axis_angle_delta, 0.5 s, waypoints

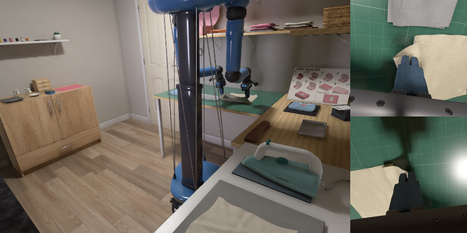R 450 -175 885, 31 0 -95, -95 0 -31, 2. L 450 65 886, 31 0 -95, 95 0 31, 2. Base. Camera -1204 -821 1380, 70 62 -36, 65 -76 -6

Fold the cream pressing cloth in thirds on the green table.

right position: -6.4 0.0 -3.4; rotation: 0.00 1.00 0.00 11.9; gripper: 0.0
left position: -6.4 0.0 -3.4; rotation: 0.00 1.00 0.00 12.2; gripper: 0.0
base: 0.0 0.0 0.0
